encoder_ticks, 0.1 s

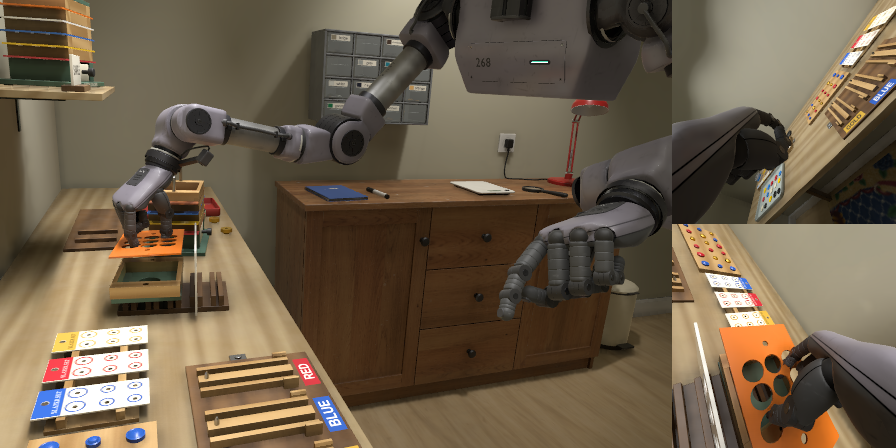R joints 38 5 63 15 -72 -17, 659 -285 102, -10 1 -99, 96 26 -9, 24, tips 14 16 124, 22 66 125, 5 45 63, -12 43 56, -28 40 51. L joints -15 27 124 2 -48 3, 472 388 186, 43 30 -85, -90 25 -36, 0, tips 32 -78 94, 26 -110 121, 5 -40 64, -11 -38 59, -27 -36 54. Torso joints 579. Base. Camera 926 629 396, -58 -78 -26, -81 58 5
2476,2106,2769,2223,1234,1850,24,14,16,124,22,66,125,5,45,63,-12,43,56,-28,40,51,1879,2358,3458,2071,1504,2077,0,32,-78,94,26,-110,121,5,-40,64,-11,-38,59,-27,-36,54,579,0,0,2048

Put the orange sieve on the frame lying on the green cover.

2481,2092,2723,2211,1280,1845,9,17,34,121,21,52,121,5,45,64,-12,42,57,-28,40,51,1880,2358,3458,2073,1505,2076,0,32,-78,94,27,-110,121,5,-40,65,-11,-38,59,-27,-36,54,579,0,0,2048
